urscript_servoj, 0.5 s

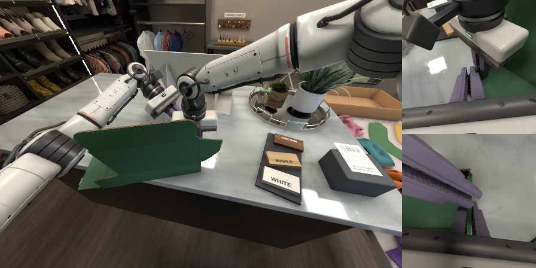R joints 117 -2 -128 79 -51 62 59, 473 18 26, 0 -1 -100, 5 -100 1, 12. L joints 69 17 -48 54 -75 100 -83, 518 29 90, -36 -70 -62, -88 47 -3, 8. Torso joints 379. Base. Head 0 45. Camera 152 0 431, 71 0 -70, 0 -100 0
servoj([2.0451, -0.0435, -2.2366, 1.3759, -0.8959, 1.0905, 1.0340]) # right
rq_move(231) # right
servoj([1.2080, 0.2998, -0.8432, 0.9427, -1.3013, 1.7493, -1.4406]) # left
rq_move(240) # left
set_torso([0.379])
set_base([0.000, 0.000, 0.0000])
set_head([0.0012, 0.7789])

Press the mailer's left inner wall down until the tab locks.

servoj([2.0333, -0.0495, -2.2413, 1.3605, -0.8927, 1.0923, 1.0389]) # right
rq_move(239) # right
servoj([1.2174, 0.3096, -0.8866, 0.9496, -1.2860, 1.7254, -1.4432]) # left
rq_move(238) # left
set_torso([0.381])
set_base([0.000, 0.000, 0.0004])
